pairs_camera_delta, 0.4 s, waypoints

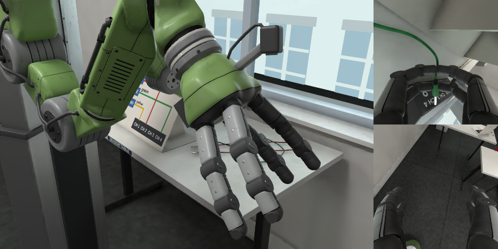R 93 62 337, 52 84 -17, -53 16 -83, 126, tips 18 -74 147, 18 74 147, -18 74 147, -18 -74 147. L 33 -36 1490, -44 46 77, -78 -62 -8, 0, tips 18 8 131, 18 -5 130, -18 -11 129, -18 12 129. Base. Camera 609, 0 -92 -39

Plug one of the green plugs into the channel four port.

R: position x=+0 y=+0 z=+0 ring ring_x=+0 ring_y=+0 ring_z=+0 | L: position x=-20 y=-5 z=+27 rotation rx=-5.9 ry=+7.6 rz=+24.0 grip=+1 thumb thumb_x=+0 thumb_y=-14 thumb_z=-11 index index_x=+0 index_y=+20 index_z=-15 middle middle_x=+0 middle_y=+19 middle_z=-12 ring ring_x=+0 ring_y=-19 ring_z=-12 | base forward=+0 left=+0 turn_left=+0.0
